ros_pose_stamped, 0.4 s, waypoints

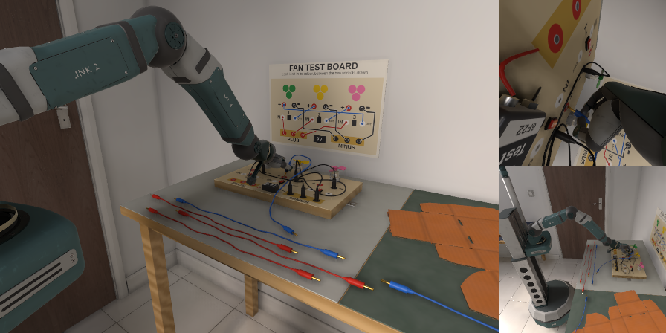R 800 -244 54, 47 -73 -50, 84 54 1, 0, tips 17 36 106, 19 56 108, 7 45 62. Base. Camera -124 -415 364, 90 30 -31, 31 -95 -3
pose: {position: {x: 0.7998, y: -0.2442, z: 0.0544}, orientation: {x: 0.417, y: 0.759, z: -0.238, w: 0.440}}
gripper: {position: 0.0000}
thumb: {thumb_x: 0.0172, thumb_y: 0.0365, thumb_z: 0.1057}
index: {index_x: 0.0186, index_y: 0.0556, index_z: 0.1078}
middle: {middle_x: 0.0065, middle_y: 0.0455, middle_z: 0.0624}
base: {forward: 0.0000, left: 0.0000, turn_left: 0.000}

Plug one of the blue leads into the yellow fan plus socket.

pose: {position: {x: 0.7988, y: -0.2441, z: 0.0549}, orientation: {x: 0.417, y: 0.759, z: -0.238, w: 0.440}}
thumb: {thumb_x: 0.0205, thumb_y: 0.0487, thumb_z: 0.0994}
index: {index_x: 0.0215, index_y: 0.0428, index_z: 0.0994}
middle: {middle_x: 0.0065, middle_y: 0.0456, middle_z: 0.0624}
base: {forward: 0.0001, left: 0.0000, turn_left: 0.000}
